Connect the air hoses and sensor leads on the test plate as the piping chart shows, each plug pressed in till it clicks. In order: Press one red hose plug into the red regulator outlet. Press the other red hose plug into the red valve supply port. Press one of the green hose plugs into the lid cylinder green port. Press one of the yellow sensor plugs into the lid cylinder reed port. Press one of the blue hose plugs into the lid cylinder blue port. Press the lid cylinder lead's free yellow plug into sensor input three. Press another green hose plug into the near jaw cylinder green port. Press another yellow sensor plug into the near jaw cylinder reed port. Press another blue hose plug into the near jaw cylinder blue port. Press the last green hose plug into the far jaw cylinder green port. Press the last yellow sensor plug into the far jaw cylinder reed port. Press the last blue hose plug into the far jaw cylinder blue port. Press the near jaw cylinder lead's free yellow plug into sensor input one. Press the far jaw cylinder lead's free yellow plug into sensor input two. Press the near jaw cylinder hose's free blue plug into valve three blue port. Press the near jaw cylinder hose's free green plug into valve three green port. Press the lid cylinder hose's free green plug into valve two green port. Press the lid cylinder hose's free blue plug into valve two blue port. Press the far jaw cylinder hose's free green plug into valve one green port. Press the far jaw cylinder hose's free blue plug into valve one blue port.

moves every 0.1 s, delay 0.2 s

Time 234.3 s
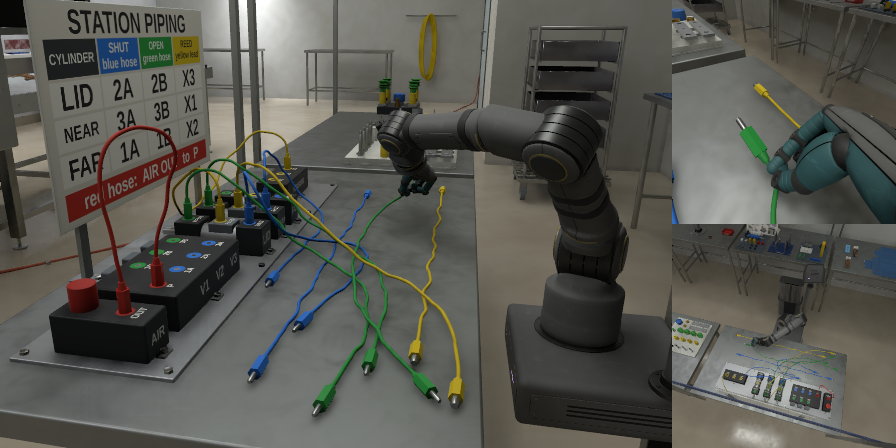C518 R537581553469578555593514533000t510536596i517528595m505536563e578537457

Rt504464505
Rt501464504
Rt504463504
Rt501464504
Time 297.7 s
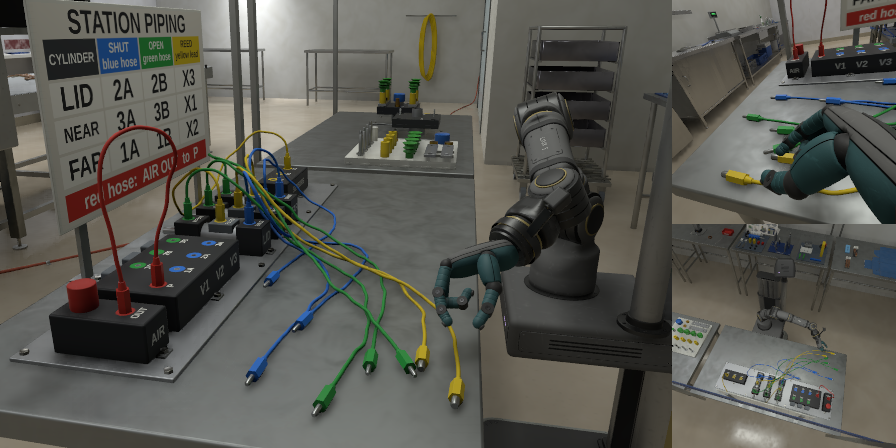C518 R535575400481558421404505527012t513523604i513556605m505537562e588536507

hold
hold
hold
R499499502
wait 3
R498503492
R495508483
R492513473
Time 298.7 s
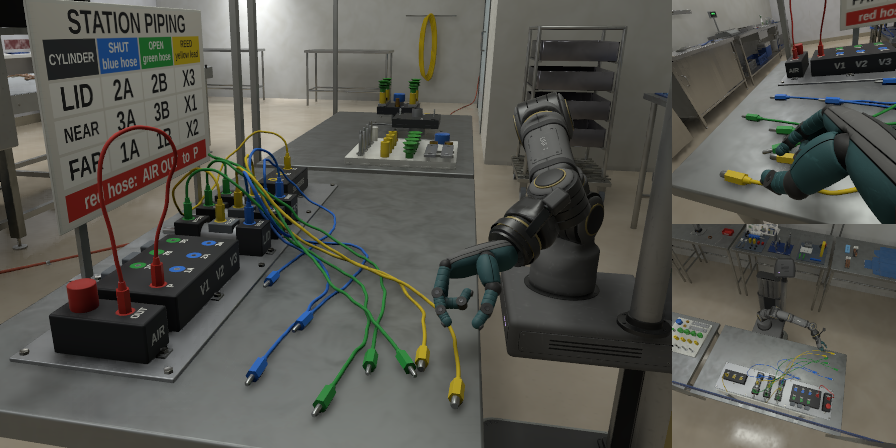C518 R535576401481558421404505527012t513523604i513556605m505537562e588536508

R491515469
R492517471
R494519476
R495519485
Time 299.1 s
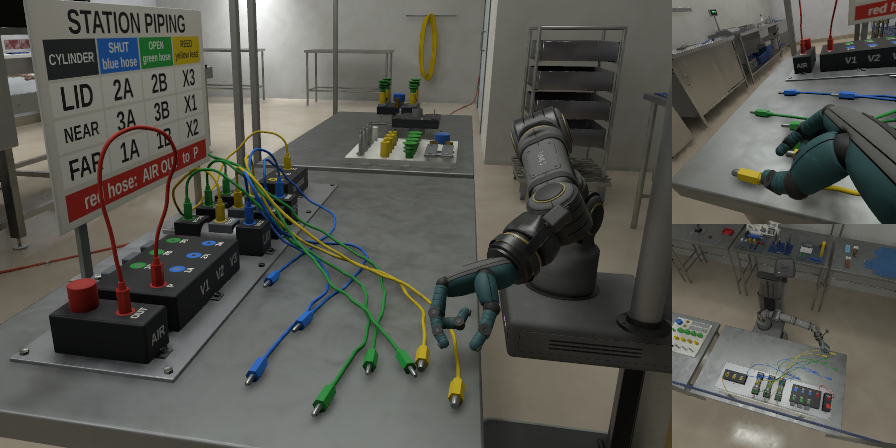C518 R533579393481558421404505527012t513523604i513556605m505537562e586543500

R497517492e495515491
R499511497
R499506500499500500500
hold
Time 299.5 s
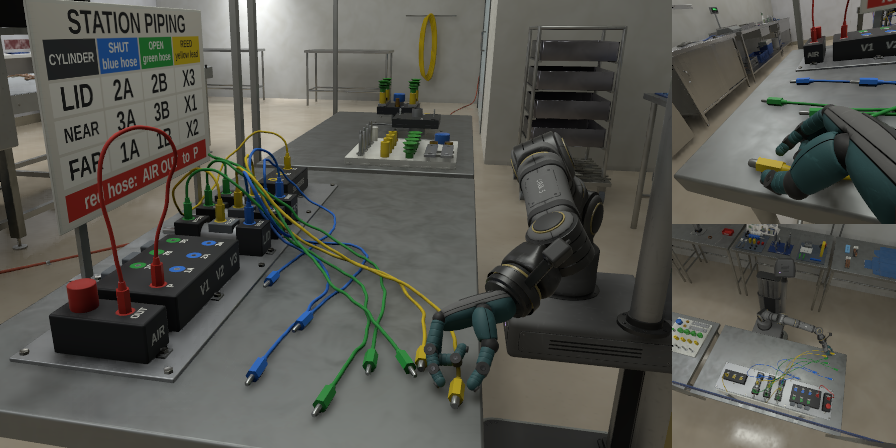C518 R531586385481558421404505527012t513523604i513556605m505537562e585552493

Rt500500501
Ri499501501
Rt500501501i499500501
Rt500505500i499497501
Rt500506500i500496500
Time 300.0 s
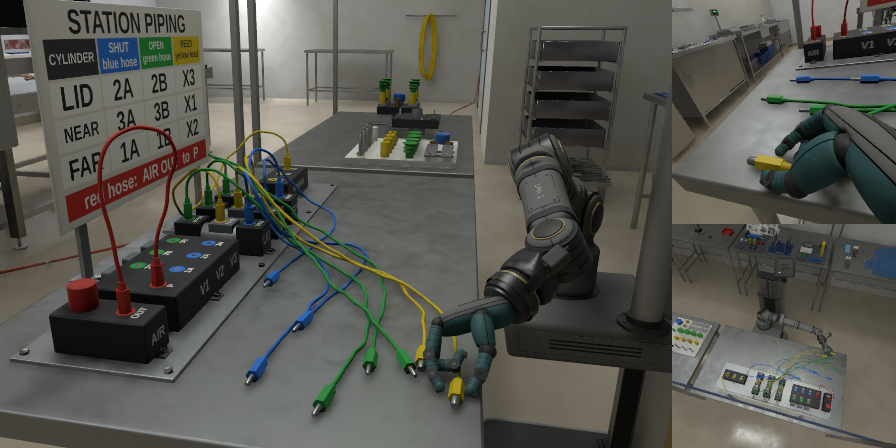C518 R531587386480557420404505527011t513523605i514555605m505537562e584552493

Rt500506500i500494500
Rt499506500i500493500
Rt500505498i500495498
Rt501513495i502487495m500499498
